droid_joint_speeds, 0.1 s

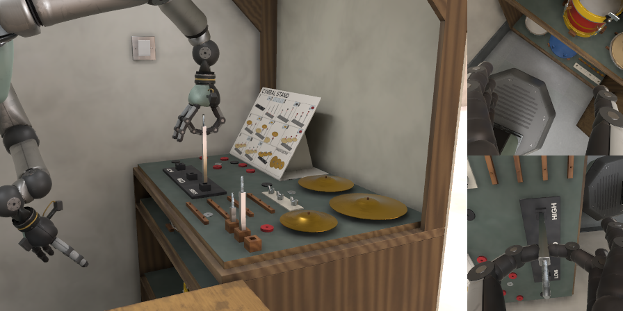R joints 106 16 -121 74 -70 25 -23, 613 -139 998, -6 1 -100, -98 16 6, 6, tips 0 -14 128, 23 78 145, 0 10 130, -23 78 145. L joints 17 -4 -97 82 -67 -106 -85, 208 -81 700, 53 15 -83, 37 -93 6, 126, tips 0 76 145, 23 -74 147, 0 -74 147, -23 -74 147. Torso joints 794. Base. Camera -20 -1272 1254, 53 81 -24, 84 -55 -1

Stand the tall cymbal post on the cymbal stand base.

[-0.03, 0.01, 0.00, 0.01, 0.02, -0.03, 0.01, 1.00, 0.000, 0.000, 0.000, 0.000, 0.000, 0.000, 0.000, 0.000, 0.000, 0.000, 0.000, 0.000, 0.00, 0.00, 0.00, 0.00, 0.00, 0.00, 0.00, 0.00, 0.000, 0.000, 0.000, 0.000, 0.000, 0.000, 0.000, 0.000, 0.000, 0.000, 0.000, 0.000, 0.000, 0.000, 0.000, 0.00]
